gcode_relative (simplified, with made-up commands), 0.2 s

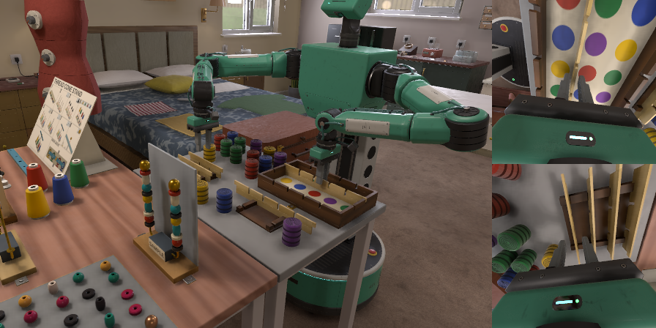R 630 -167 99, 0 0 -100, 100 5 0, 32. L 406 219 54, 0 0 -100, 100 5 0, 17. Base. Camera 1321 891 591, -59 -70 -41, -77 64 4

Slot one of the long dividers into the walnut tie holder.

T2 G91 G1 X0.1 Y-0.3 Z27.4
